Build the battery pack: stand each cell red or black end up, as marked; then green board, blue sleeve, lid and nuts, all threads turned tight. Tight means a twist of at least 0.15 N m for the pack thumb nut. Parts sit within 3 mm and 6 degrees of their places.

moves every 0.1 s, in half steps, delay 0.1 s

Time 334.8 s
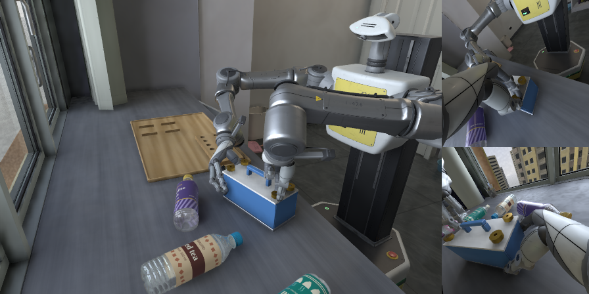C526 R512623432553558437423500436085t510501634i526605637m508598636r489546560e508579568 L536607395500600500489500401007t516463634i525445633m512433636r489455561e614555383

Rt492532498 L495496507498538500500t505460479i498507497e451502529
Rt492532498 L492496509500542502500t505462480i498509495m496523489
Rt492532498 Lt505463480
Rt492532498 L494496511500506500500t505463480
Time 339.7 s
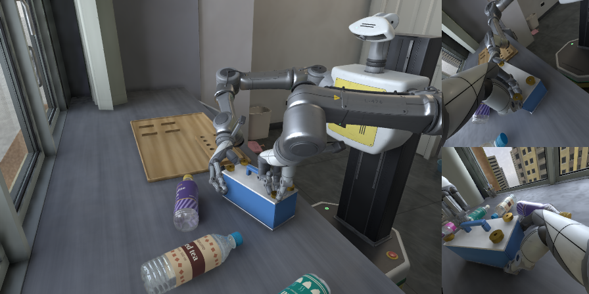C526 R512623432553557437423500436085t510501634i526605637m508599636r489546560e508579568 L534607395500600500528500404014t516465633i526435635m506434635r489457568e624552379

Rt490531498 L502496502500558500500t502476491i497513495m500513494r500500497e435518528
Rt490531498 L502498502500532500500t502473489i497515494m500515493r500499497
Rt490532498 Lt503470487i497516493m500516492r500499497
Rt490531498 Lt503469487r500499497
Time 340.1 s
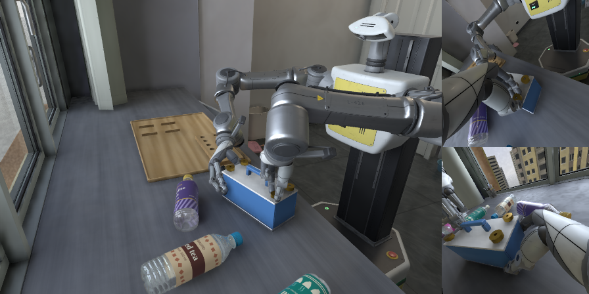C526 R512623432552557437423500436085t510501634i526605637m508599636r489546560e508579568 L534607395500600500499500400014t516465634i526436635m507434635r489456564e616554382

Rt490531498 Lt503469487m499517493
Rt490531498 L499496504500514500500t503469487i497514495r500499498
Rt490531498 L499496504500536500500t503469487
Rt490531498 L499498504500540500500t503469487m499517492r500499499
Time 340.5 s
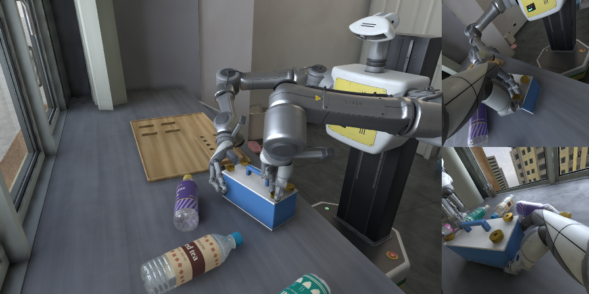C526 R512623432552557437423500436085t510501634i526605637m508599636r489546560e508579568 L534606395500600500492500400013t516465634i526438634m507433636r489455561e614555383

Rt490531498 L499498506498524500500t503469486i497511495m499518491r500499499
Rt490531498 Lt503469487i498510496
Rt490531498 Lt503469487
Rt490531498 Lt502469487
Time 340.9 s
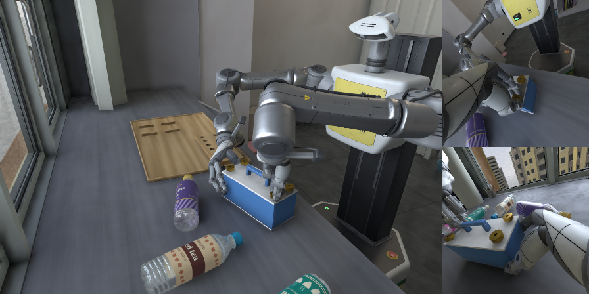C526 R511623433552557437423500436085t510501634i526605637m508599636r489546560e508579568 L534606395500600500478500402012t516464634i526440634m506433636r489454560e609556385

Rt490531498 Lt501484494i498505498m500510496
Rt490531498 L499496506t500500499i499499500m500501500
Rt490531498 Lt500501500m500499500
Rt490531498 Li500499500
Rt490531498 Lt500499500m500499500
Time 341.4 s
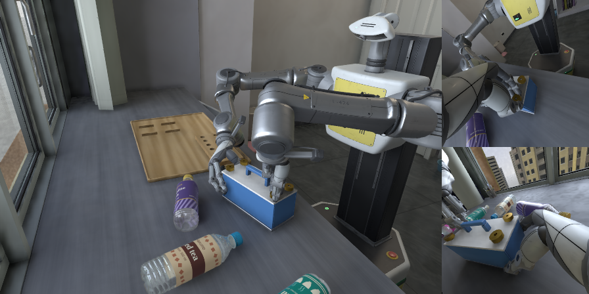C526 R511623433552557437423500436085t510501634i526605637m508599636r489546560e508579568 L534606395500600500478500403017t516468634i525437634m506432636r489454560e609556386

Rt490531498 Lt500499500i500499500m500499500
Rt490531498 Lt500503500i500495500m500495500r500500501
Rt490531498 Lt499504499i500491500r500502505
Rt490531498 Lt499504499i500490500m501497499r500503507
Rt490531498 Lt500502500i500495500r500503507
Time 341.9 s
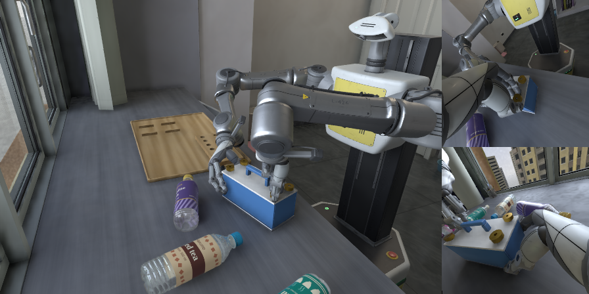C526 R511623433552557437423500436085t510501634i526605637m508599636r489546560e508579568 L533606396500600500477500403024t515470634i526432635m506427636r489454562e609556386

Rt489531498 L504496501t500500501i500499501r500501506
Rt489531498 Lr500500504
Rt489531498m500479498 L504486503
Rt489531498 L502472502e489484512
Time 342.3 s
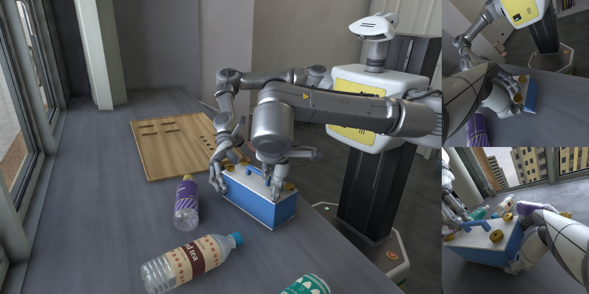C526 R512623432553557437423500436085t510501634i526605637m508599636r489546560e508579568 L534606395500600500477500403028t515472634i526427635m507427635r489457570e609555386

Rt489531498 L502458502r500500501
Rt489531498 L502452502
Rt489531498 L504462501500476500500
Rt489531498 L504480503500432500500
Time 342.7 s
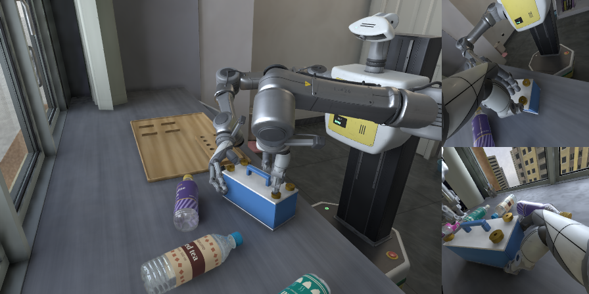C526 R512623432553557437424500436085t510501634i526605637m508599636r489546560e508579567 L533599395500600500477500403028t515472634i526427636m507427635r489457571e609552387

Rt489531498 L504494501500398502500e594476455
Rt489531498 L504498499500388502500
Rt489531498 L504498501502386502500e603462473
Rt489531498 L502498502502386502500
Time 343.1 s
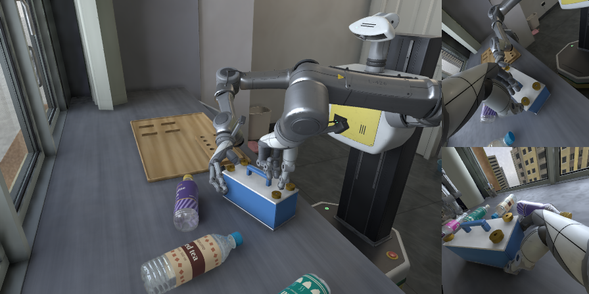C526 R512623432553558438424500435085t510501634i526605637m508599636r489546560e508579567 L533597395501600498549498413028t515471634i526427636m507427635r489457571e632544379

Rt489531498 L504498503499392504500
Rt489531498 L504496503499404504500e553442512
Rt489531498 L501496504499410504500e530434524
Rt489531498 L501498504500414502500
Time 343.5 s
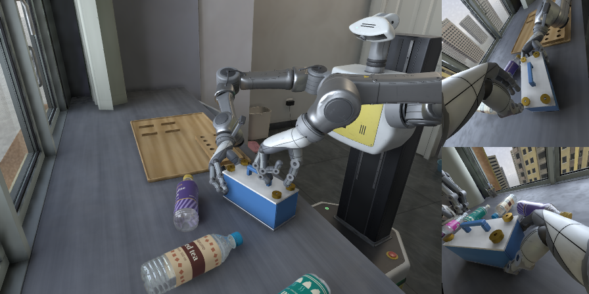C526 R512623432553557438424500435085t510501634i526605637m508599636r489546560e508579567 L534597395501600499593498462028t515471634i526427636m507427635r489457571e643535379

Rt489531498 L503498507500414502500
Rt489531498 L501500504500410502500e482470521
Rt489531498 L501500504500400502500
Rt489531498 L502498502498392502500
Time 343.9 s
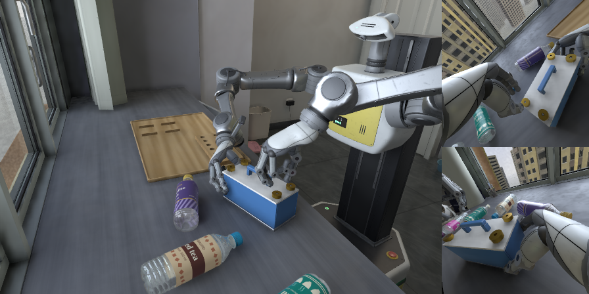C526 R512623432553558438424500435085t510501634i526605637m508599636r489546560e508579567 L534597395502600500597498526028t515471634i526427636m507427635r489457571e644525384

Rt489531498 L500498502498388502500e417468547
Rt489531498 L494498509498398502500
Rt490531498 L482498527496428499500
Rt490531498 L472498539496452497500
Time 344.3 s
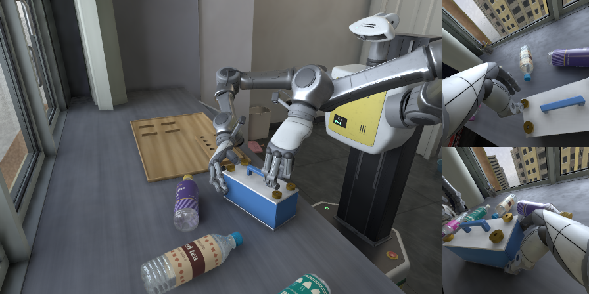C526 R512623432553557438424500435085t510501634i527605637m508599636r489546560e508578567 L533597396500600501551499586028t515471634i526427636m507427635r489457571e630519392

Rt490531498 L464498546498460498500
Rt490531498 L464500548498462500500e417494561
Rt490531498 L464500548498462500500
Rt490531498 L464498548500462500500
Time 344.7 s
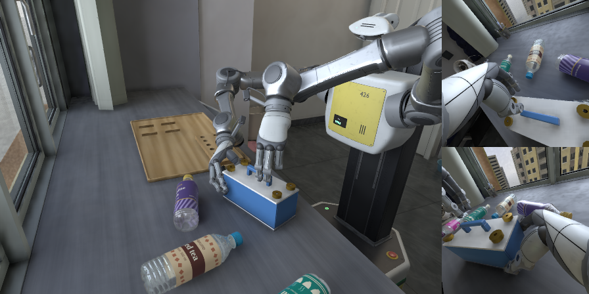C526 R512623432553558438424500435085t510501634i527605637m508599636r489546560e508578567 L526597405501600500520500598028t515471634i526427636m507427635r489457571e613517404

Rt490531498 L464500546500464500500
Rt490531498 L464500546500464500500
Rt490531498 L464500546500462500500
Rt490531498 L464500548500462500500e430522574
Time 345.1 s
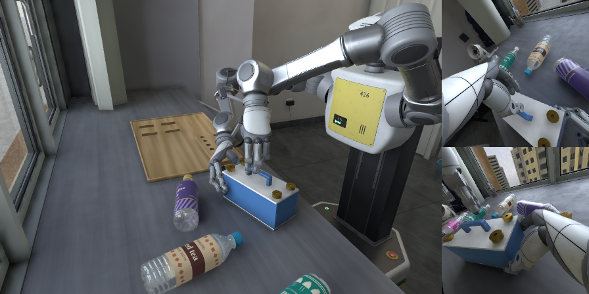C526 R512623432553558438424500435085t510501634i527605637m508599636r489546560e508578567 L517597416500600501489499599028t515471634i526427636m507427635r489457571e595520420

Rt490531498 L464500546498462500500e433524581
Rt490531498 L465504544498464500500e437538571
Rt490531498 L470520539500468500500e442550558
Rt490531498 L478534530500476500500
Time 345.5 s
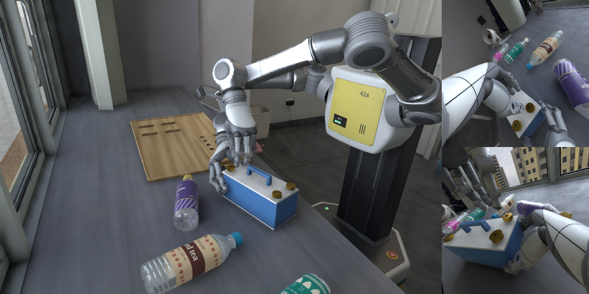C526 R512623433553557438424500435085t510501634i527605637m508599636r489546560e508578567 L510598424501600500465500594028t515471634i526427636m507427635r489457571e585523432

Rt490531498 L489538516500486502500
Rt490531498 L499530504500496502500
Rt490531498 L504514499
Rt490531498 L504502499
